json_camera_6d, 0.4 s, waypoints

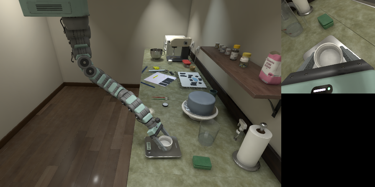R 166 317 995, 62 78 7, -47 44 -76, 89. Base. Camera 1727, 0 -87 -50
{"arm": {"position": [0.166, 0.317, 0.995], "rotation": [0.626, -0.443, -0.642, -0.472, 0.439, -0.764], "gripper": 0.089}, "base": [0.000, 0.000, 0.000]}

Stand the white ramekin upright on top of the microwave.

{"arm": {"position": [0.166, 0.290, 0.982], "rotation": [0.625, -0.446, -0.640, -0.468, 0.442, -0.765], "gripper": 0.070}, "base": [0.000, 0.000, 0.000]}
